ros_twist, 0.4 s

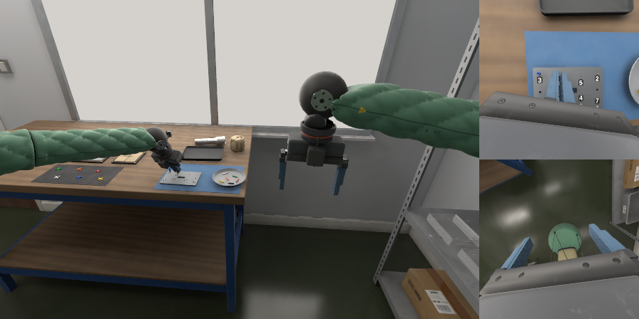R 639 -49 230, 0 0 -100, 0 -100 0, 110. L 969 447 30, 50 -7 -86, -14 -99 0, 4. Camera 153 21 549, 87 17 -47, 19 -98 0

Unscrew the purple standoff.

right_twist: {linear: {x: -0.001, y: -0.001, z: 0.000}, angular: {x: 0.00, y: 0.00, z: 0.00}}
right_gripper: {position: 0.110}
left_twist: {linear: {x: 0.001, y: -0.005, z: 0.001}, angular: {x: 0.00, y: 0.01, z: 1.44}}
left_gripper: {position: 0.000}
